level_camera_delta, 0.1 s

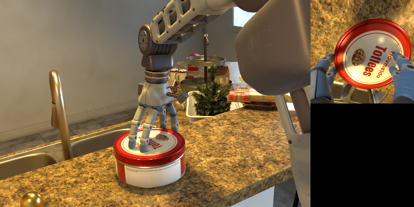R -22 394 835, -8 100 -3, -55 -7 -83, 126, tips 19 -70 147, 18 77 144, -18 74 145, -18 -71 147. Camera 477, -2 34 94, 100 5 0

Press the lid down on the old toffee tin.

R500511498506500495490t500498498i500496501m500499500r500496498
